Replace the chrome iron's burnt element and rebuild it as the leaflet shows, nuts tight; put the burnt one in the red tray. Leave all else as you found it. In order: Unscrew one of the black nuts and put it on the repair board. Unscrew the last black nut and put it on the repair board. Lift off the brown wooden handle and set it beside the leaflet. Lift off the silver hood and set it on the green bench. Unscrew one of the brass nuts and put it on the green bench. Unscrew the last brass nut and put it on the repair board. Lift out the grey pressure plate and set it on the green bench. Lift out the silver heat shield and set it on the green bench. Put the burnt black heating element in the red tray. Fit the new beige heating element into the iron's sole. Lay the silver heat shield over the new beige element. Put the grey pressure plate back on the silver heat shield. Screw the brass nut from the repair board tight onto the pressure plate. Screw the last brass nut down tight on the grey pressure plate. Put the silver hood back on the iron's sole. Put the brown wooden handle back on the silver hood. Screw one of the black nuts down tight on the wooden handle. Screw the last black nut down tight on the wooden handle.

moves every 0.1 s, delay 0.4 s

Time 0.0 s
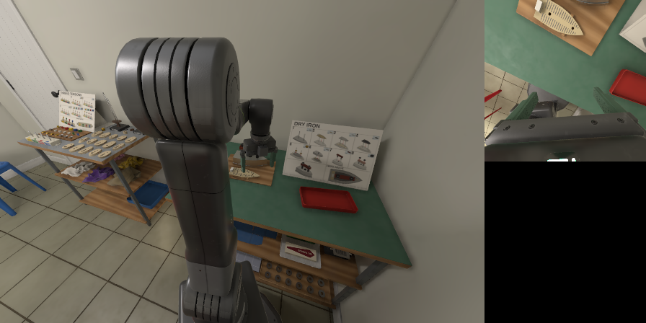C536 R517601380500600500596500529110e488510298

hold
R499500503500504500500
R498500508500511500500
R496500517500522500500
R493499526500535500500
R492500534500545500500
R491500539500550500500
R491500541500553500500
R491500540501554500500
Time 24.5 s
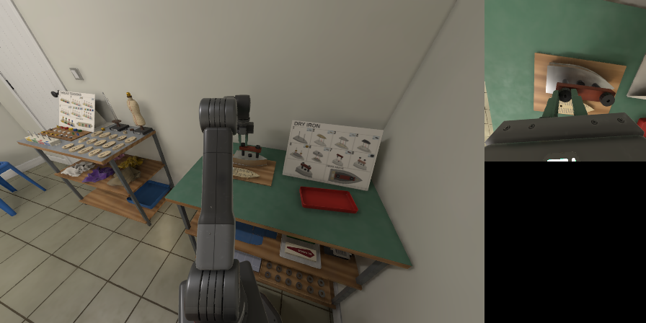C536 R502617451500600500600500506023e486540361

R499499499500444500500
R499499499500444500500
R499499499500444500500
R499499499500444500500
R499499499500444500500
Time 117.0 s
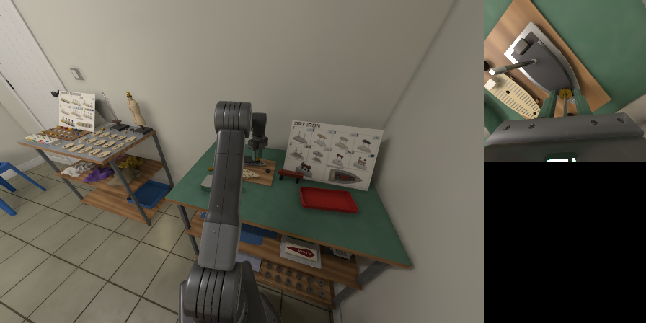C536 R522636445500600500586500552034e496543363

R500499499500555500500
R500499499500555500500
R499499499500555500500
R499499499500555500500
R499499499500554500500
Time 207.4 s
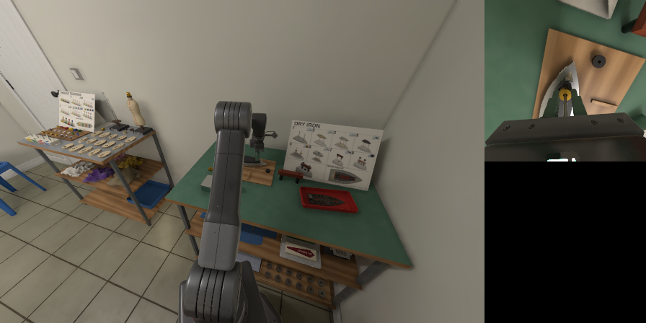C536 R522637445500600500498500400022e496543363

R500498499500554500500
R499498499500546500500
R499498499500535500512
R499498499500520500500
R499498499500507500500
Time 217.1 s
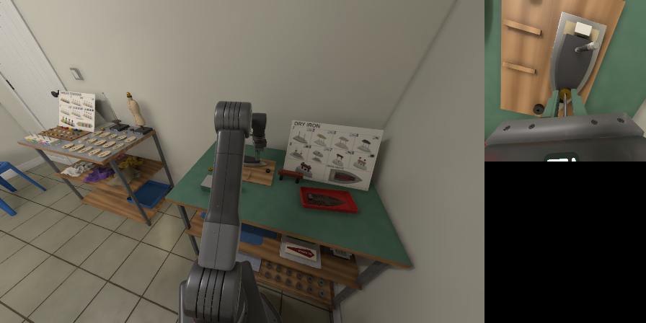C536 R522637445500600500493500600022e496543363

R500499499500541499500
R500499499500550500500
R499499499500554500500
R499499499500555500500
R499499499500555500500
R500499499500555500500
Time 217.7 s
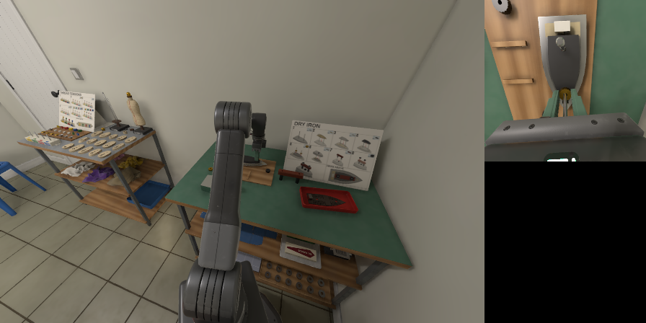C536 R523637445500600500532500595022e496543363

R500499499500555500500
R500499499500555500500
R499499499500555500500
R499499499500555500500
R499499499500554500500
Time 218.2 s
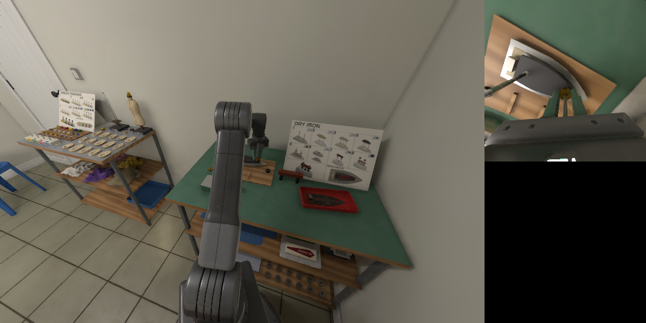C536 R522637445500600500598500521022e496543363

R499499499500554500500
R499499499500555500500
R499499499500555500500
R499499499500555500500
R499498499500553500500
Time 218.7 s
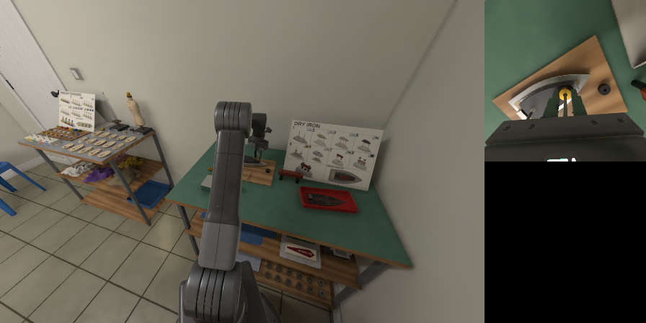C536 R522637445500600500567500426022e496543363

R499498499500546500500
R499498499500537500500
R499498499500531500500
R499498499500528500500
R499498499500524500500
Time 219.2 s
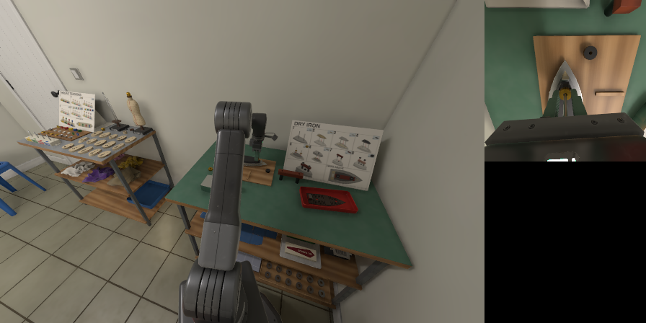C536 R522637445500600500471500404022e496543363

R499498499500519500500
R500498499500511500500
hold
hold
hold
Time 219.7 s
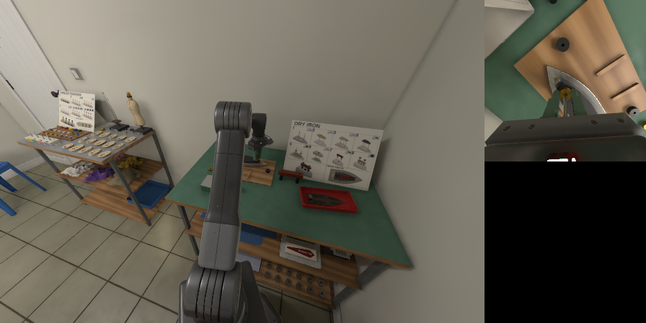C536 R522637445500600500424500435022e496543363

hold
R499498499500502500514
hold
hold
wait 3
R500500499
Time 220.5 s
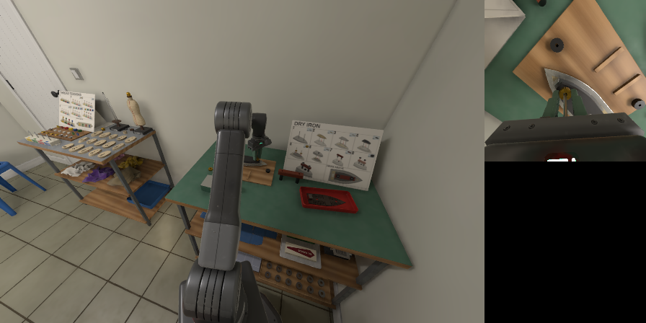C536 R522637445500600500419500442023e496543363

hold
hold
hold
R499492499
R499483499
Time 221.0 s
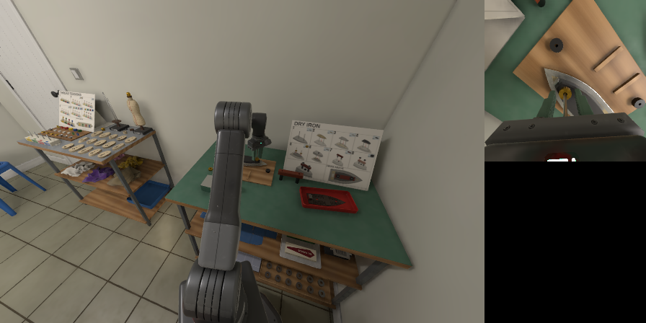C536 R522637445500600500418500443037e496543363

R499468499
R499457498
R498452498500497500500
R495454498500492500500
R486465497500479500500
R476477495500464500500
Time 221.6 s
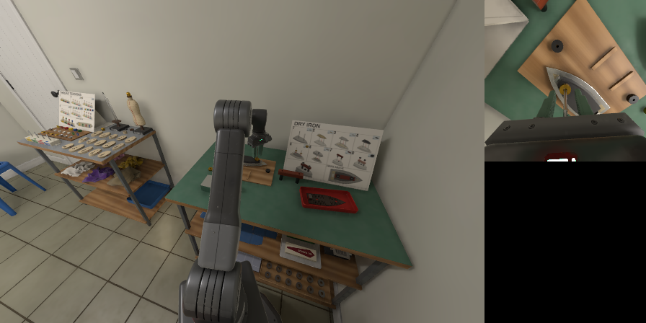C536 R522629445500600500418500443037e495541361

R469488494500454500500
R467495493500450500500
R466499493500448500500
R466499493500448500500
R466499493500448500500
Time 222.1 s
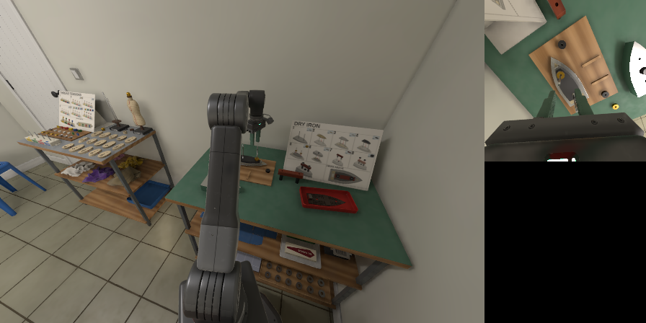C536 R516609444500600500440500420037e492536356

R466499493500447500500
R466499493500447500500
R466500493500448500500
R466500493500448500500
R466501493500448500504
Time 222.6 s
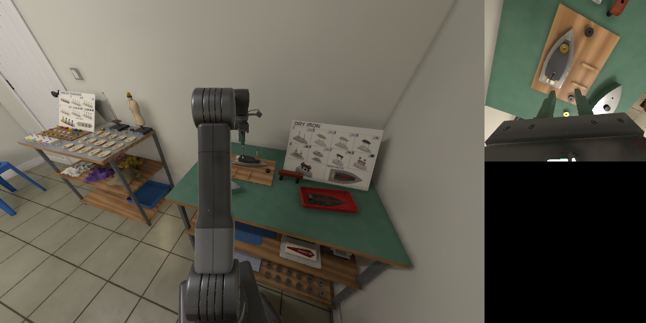C536 R498608441500600500533500406037e484531351

R466505494499448501500
R466509494499447500500
R466514493500447500500
R467519493500448501500
R469530494500451501500
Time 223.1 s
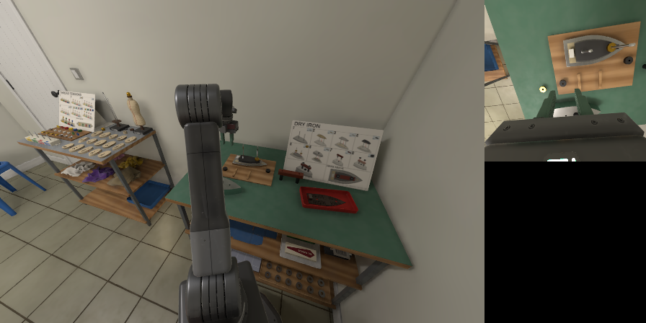C536 R480608438501600500597500477037e477529347

R471541494500455500500
R479545495501467500500
R488543497501481500500
R495531498500492500500
R499519499
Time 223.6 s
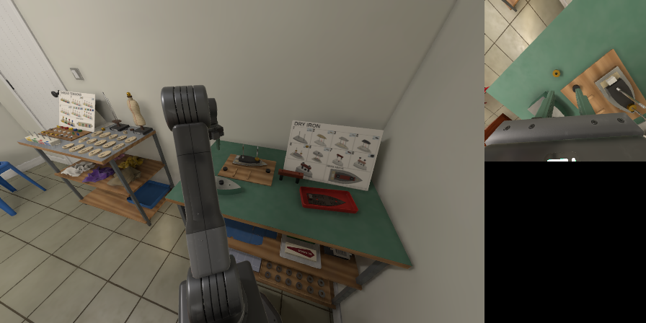C536 R462619435500600499573500568041e469530347

R500508499
hold
hold
hold
R501504499500499501500
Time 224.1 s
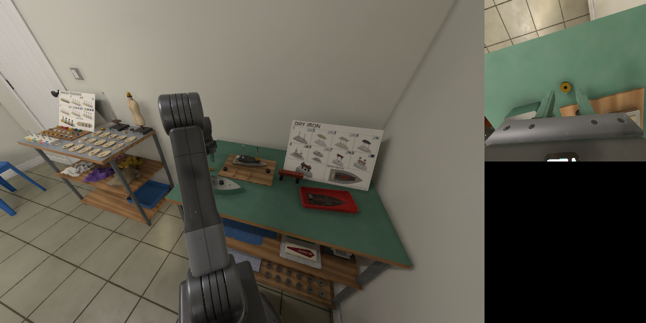C536 R453642436501600500546500589041e461539355

R501510499
R501513500
R500513500
R500511499
R500509499
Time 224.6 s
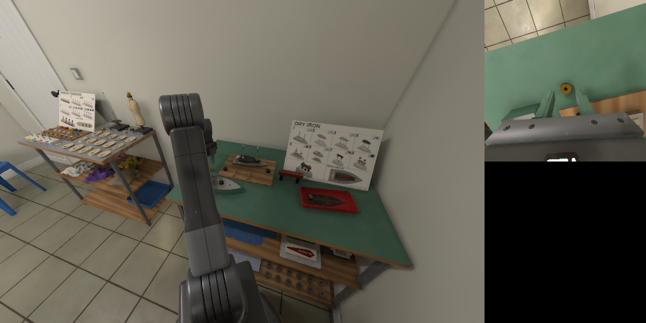C536 R453644436500600500545500589041e461540356

R500505499
hold
hold
R501499499501500500460
hold
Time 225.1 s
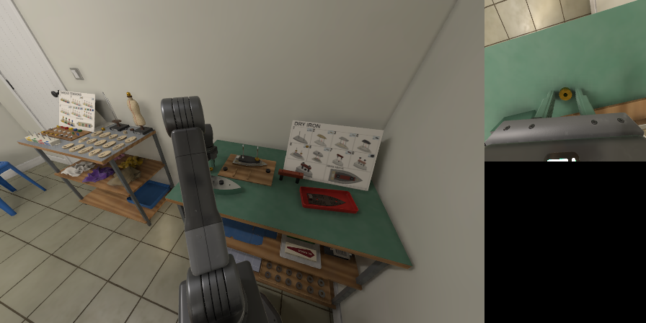C536 R453651436500600499545501589041e460542358

R500499499
hold
hold
hold
hold
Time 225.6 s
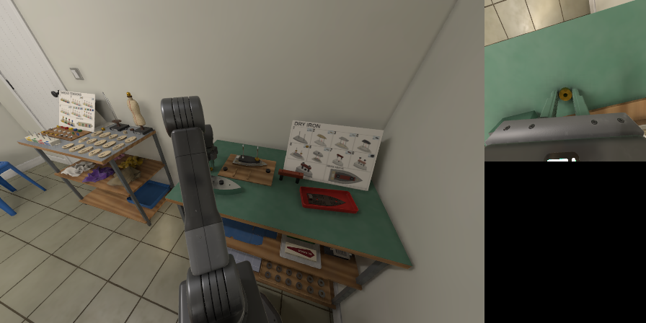C536 R453651436500600500546500589022e460542358

hold
R500493499
R500484499
R501469499
R502457500500499500500
R505448502500495500500
R510445503499489500500
R519447506500478500500
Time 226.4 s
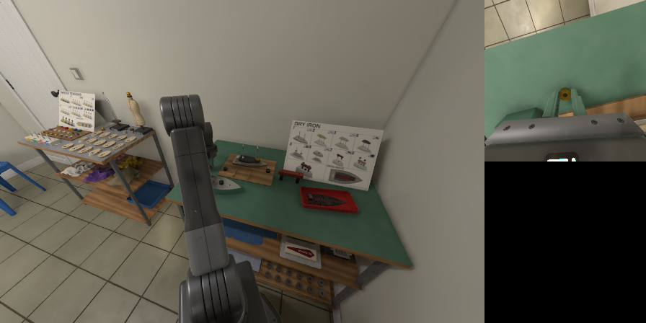C536 R453646436500600500546500589022e461541357

R528452510500468500500
R537464513500459500500
R544477515500452500500
R546488516500449500500
R546495517501448499500
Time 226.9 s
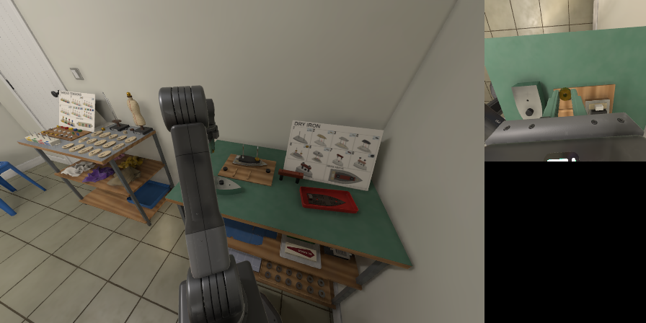C536 R459618439499600500521500598022e465534350

R546499517501448499500
R544500515500449500500
R539505513500455500500
R531511511501464500500
R519513506501477500500
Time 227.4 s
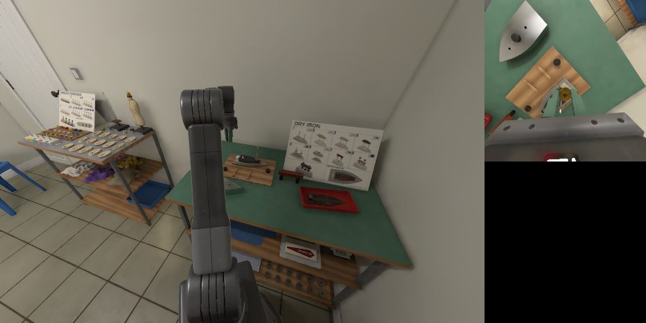C536 R485605445500600500434500575022e478533352

R508513502500490500500
R501507499
hold
hold
hold
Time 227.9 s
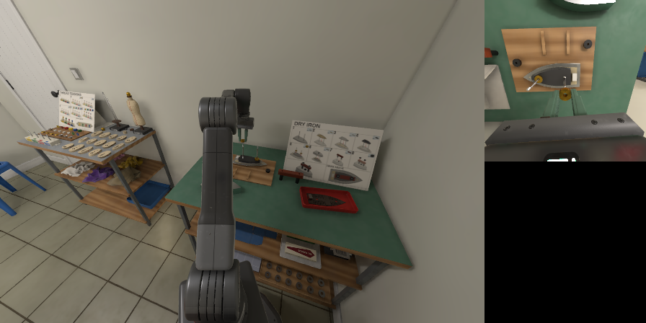C536 R502610451499600500402499520022e486540360

R499503500
R499508500
R500509499
R500507499
hold
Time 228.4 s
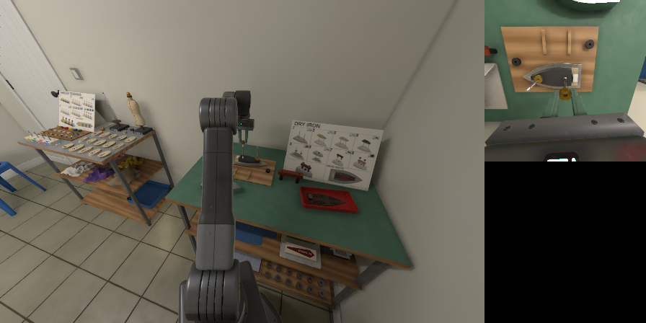C536 R502612451500600500402500519022e486540361

R499501498
R499499498
hold
R500499499
R500504499
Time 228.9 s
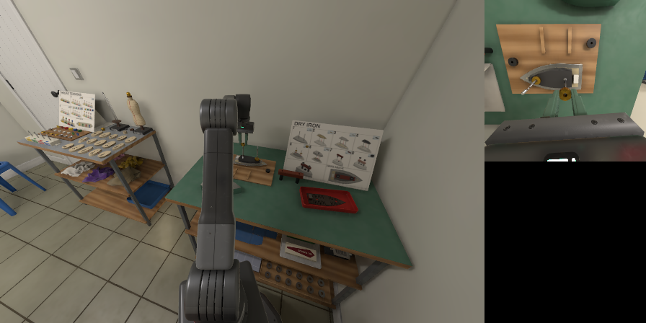C536 R502616451500600500402500519022e486541361

R500510499
R499518499
R499525499
R500528499
R500526499
R500520499
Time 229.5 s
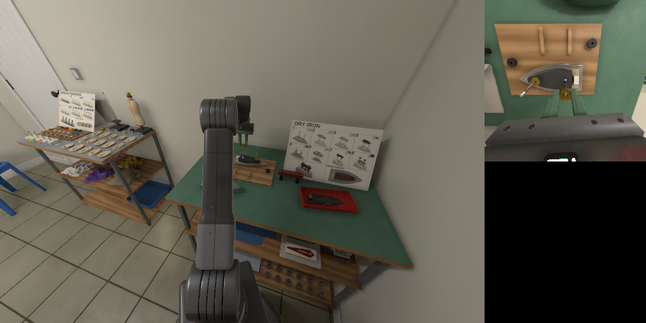C536 R502618451500600499402500519022e486541362

R499515499501499499500
R499511499
R499508498500500500500
R500505499
hold
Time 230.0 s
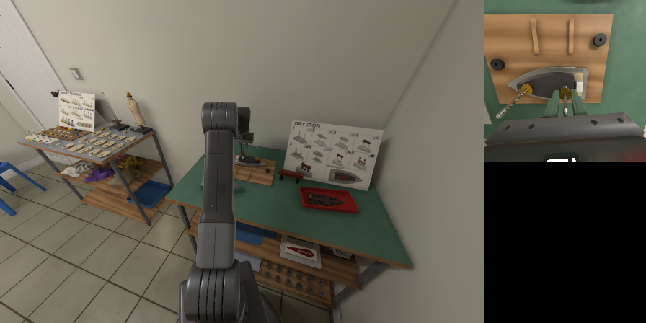C536 R502632451500600499402500519022e486544365

hold
R500500499500514500500
R500500499500529500500
R500500499500542500500
R500500499500551500500
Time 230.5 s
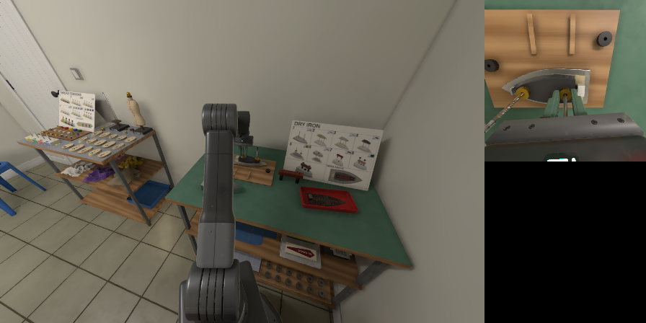C536 R502636451500600500402500519022e486545366

R500500499500554500500
R500500499500555500500
R500500499500555500500
R500500499500555500500
R500500499500554500500
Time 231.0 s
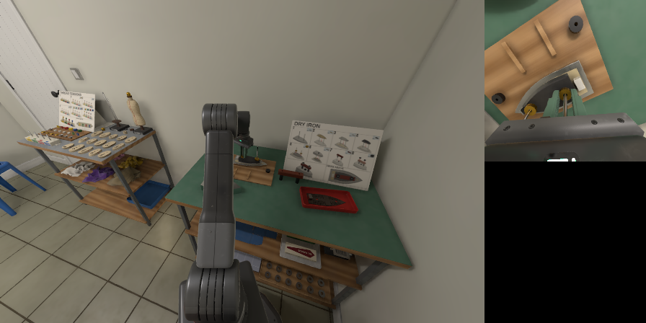C536 R502636451500600500429500570022e486545366

R500500499500554500500
R500500499500555500500
R500500499500555500500
R500500499500555500500
R500500499500555500500
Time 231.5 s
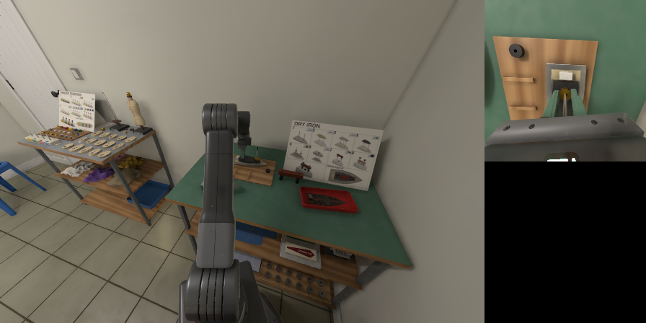C536 R502636451500600500524500597022e486545366

R500500499500554500500
R500500499500554500500
R500500499500555500500
R500500499500555500500
R500500499500554500500
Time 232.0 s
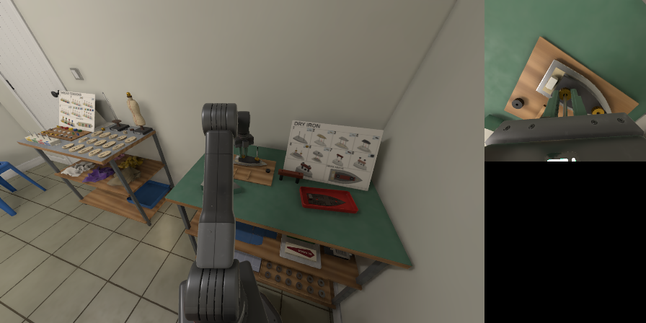C536 R502636451500600500596500528022e486545365

R500500499500554500500
R500500499500555500500
R499500499500555500500
R500500499500554500500
R500500499500554500500
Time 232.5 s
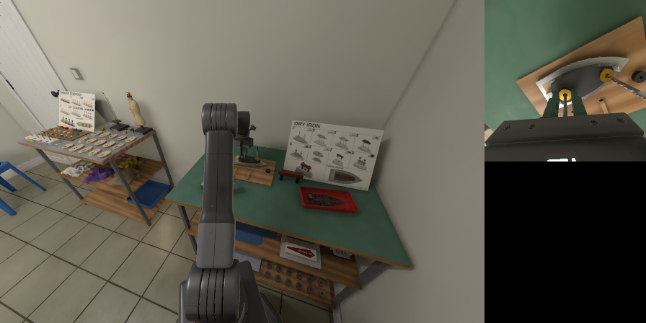C536 R502636451500600500573500432022e486545365

R500500499500555500500
R500500499500555500500
R500500499500554500500
R500500499500553500500
R500500499500546500500
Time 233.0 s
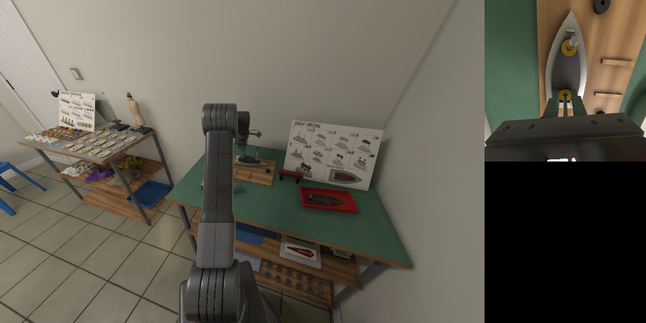C536 R502636451500600500478500402022e486545366

R500500499500535500512
R500500499500519500500
R500500499500506500500
hold
R499499499500498500500
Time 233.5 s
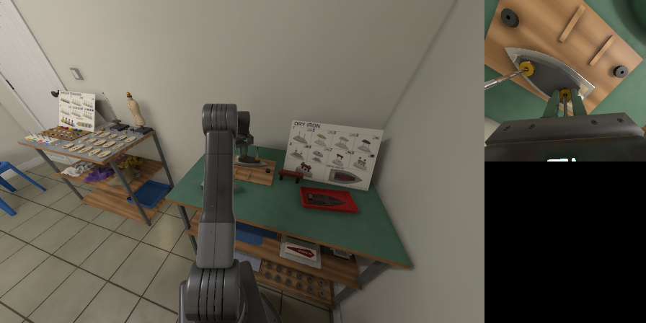C536 R502637451500600500407500464022e486545366

R499499499500486500500
R499499499501472500500
R500499499501458500500
R500499499500449500500
R500499500500446500500
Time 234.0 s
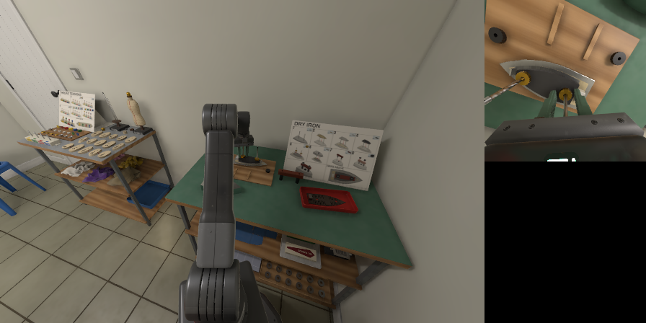C536 R502637451500600500402500480034e486546366

R499499499500445500500
R499499499500445500500
R500499499500445500500
R500499499500445500500
R500499499500445500500
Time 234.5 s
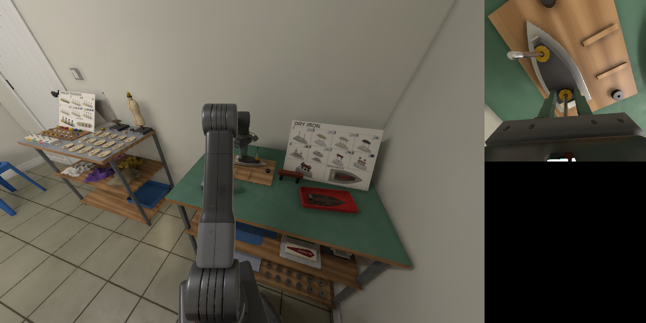C536 R502637451500600500446500416034e486545366

R499499499500444500500
R499499499500444500500
R499499499500445500500
R500498499500445500500
R500499499500445500500
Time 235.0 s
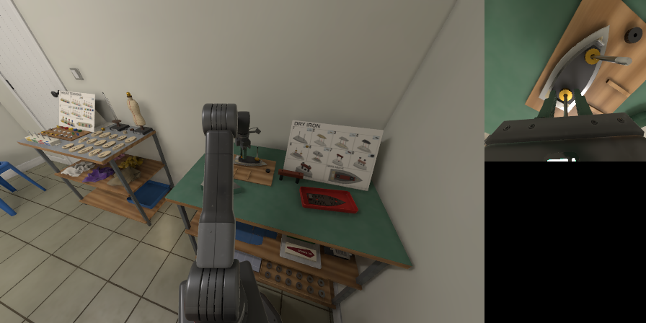C536 R502637451500600500546500411034e486545366

R500499498500445500500
R500499498500445500500
R500499499500445500500
R499499499500445500500
R499499499500445500500
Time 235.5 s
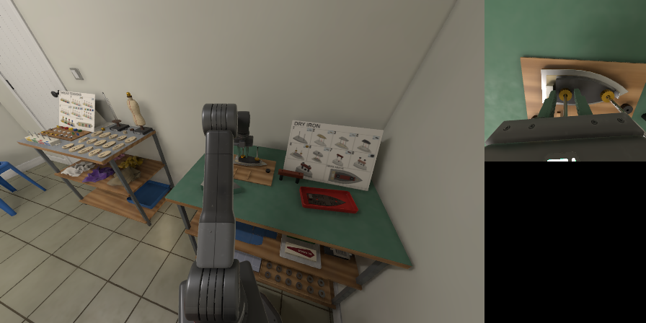C536 R502637451500600500600500497034e486545366

R500499499500445500500
R500499499501446500500
R500499499501454500500
R499499499500465500466
R499499499500480500500
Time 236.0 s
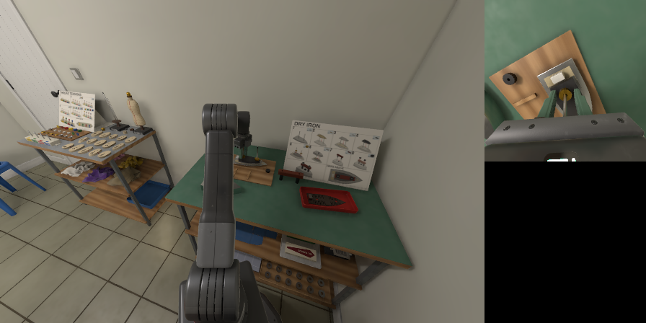C536 R502637451500600499553501585034e486545366

hold
hold
hold
hold
hold
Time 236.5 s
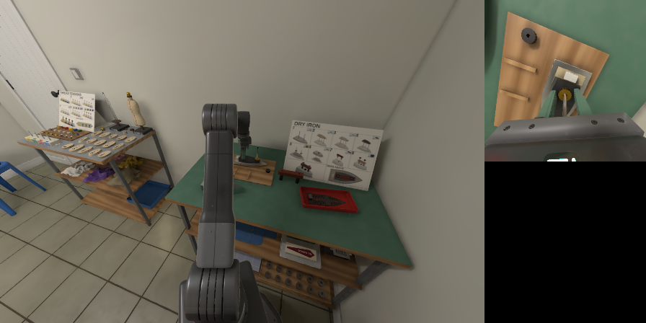C536 R502637451500600500481500598030e486545366

hold
R500499499500514500500
R500499499500530500500
R500499499500542500500
R500499499500550500500
R500499499500554500500
R500499499500555500500
